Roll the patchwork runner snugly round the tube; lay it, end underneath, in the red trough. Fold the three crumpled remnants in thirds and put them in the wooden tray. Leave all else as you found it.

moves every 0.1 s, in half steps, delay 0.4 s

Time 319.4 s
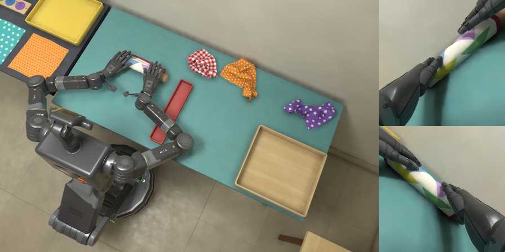C573 R446903439510590543521456587030t556604574i527644597m504654602r483645598l460623585e491876339 L404907460526590536447545428029t556396575i527357596m504347602r483355597l460376585e299877419

Lt499500500l500500499
Ll500500498
Lt499499500l500499497
Ll500499496
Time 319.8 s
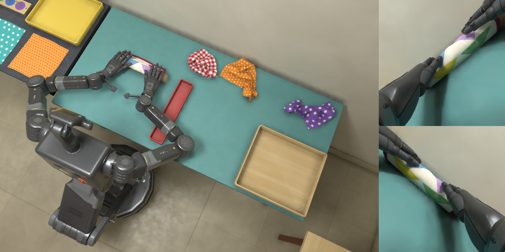C573 R447905437511590543522456587030t556604574i527644597m504654602r483645598l460623585e491877337 L404907460526590536447544428029t557397575i527357596m504347602r483355597l460376584e299877419

Ll500498495
Lt500500501
Lt500500501l500501502
hold
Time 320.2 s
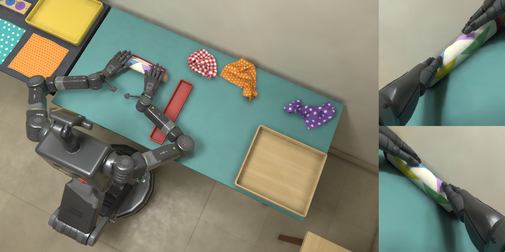C573 R447905437511590543522456587030t556604574i527644597m504654602r483645598l460623585e491877337 L404907460526590536447544428029t556396574i527357596m504347602r483355597l460375583e299877419

R498502499 Lt499500501l500501503
R498504499 Lt500501502l500502503
R498506499 Li500500501
R499504497 Ll500502503
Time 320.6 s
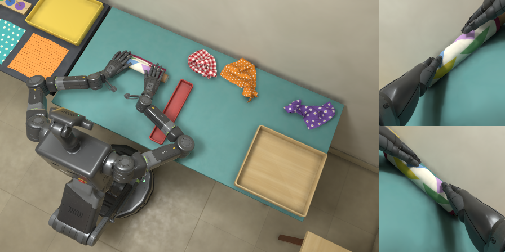C573 R447905437511590543522456587030t556604574i527644597m504654602r483645598l460623585e491877337 L404908460526590535447544427028t556395573i527357596m504347602r483355597l460375581e299877419

R499504497 Ll500502502
R498504499 Ll501502503
R500504500 Lt501501501
R498504499
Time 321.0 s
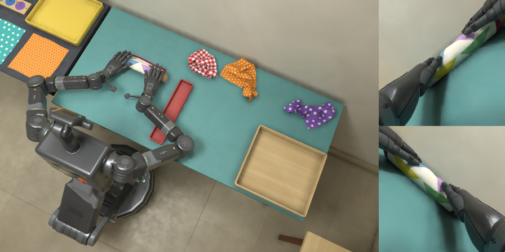C573 R447906438511590543522456587030t556604574i527644597m504654602r483645598l460623585e491877337 L404907460526590536447544427029t556396574i527356596m504347602r483355597l460376584e299877419

Ri500499500 Lt501501501l500503503
Ri500499500 Lt500501501
Ri500498500
Ll500502501
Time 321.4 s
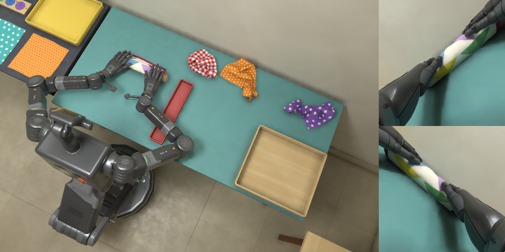C573 R447907438511590543522456587030t556604574i527644596m504654602r483645598l460623585e491878337 L404907460526590536447544427030t556396575i527356597m504347602r483355597l460376584e299877419

Lt499500500
hold
R500498500i500499502
Ri500499503 Li499501500
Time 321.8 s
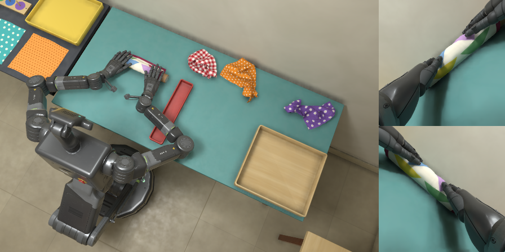C573 R447907437511590543522456587030t556604574i527643597m504654602r483645598l460623585e491878337 L404907460526590536447544428030t556397575i527356597m504347602r483355597l460377585e299877419

R501500498
R499500497i500501500
Li500499500l501501502
Lt499499501
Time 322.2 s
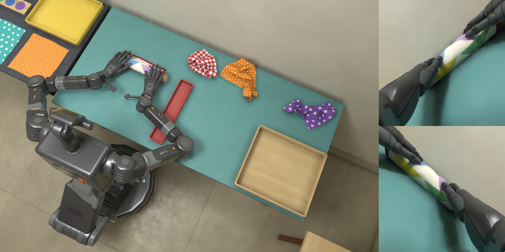C573 R447907438511590543522456587029t556604574i527643597m504654602r483645598l460623585e491878337 L404907460526590536447544428030t556397574i527356597m504347602r483355597l460378585e299877419

Ll501501503
Ri500498502 Li501500500
R500500500 Lt498500501i501500499
R501500503i500497503 L502504501
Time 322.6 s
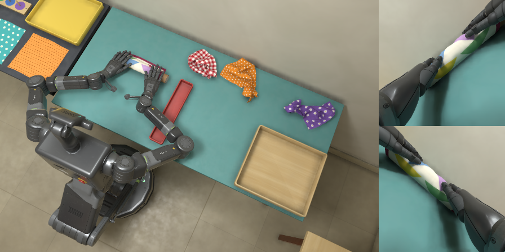C573 R447907437511590543521456587031t556604574i527645595m504654602r483645598l460623585e491878337 L404907460526590536447544428030t556397574i526356596m504347602r483355597l460377585e299877419

R503500506 L504504505
R505498512 L504504509i500500499l500502502
R507500513 L504502509t499499500i500500498l500502501
R505500512 L505502512i500499497l500502501
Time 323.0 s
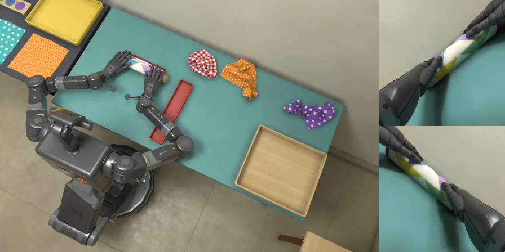C573 R447908438511590543522456587030t556604574i527644596m504654602r483645598l460623585e491878337 L404907460526590536447544428030t555396575i527355596m504347602r483355597l460377585e299877419

R505500512 L505504512i500499497l500501500
R507500513 L506504510t500500499i500498496l500502501
R507500513i500501499 L506502510i500498497l500502500
R507502513t500499502 L505502512i500498497
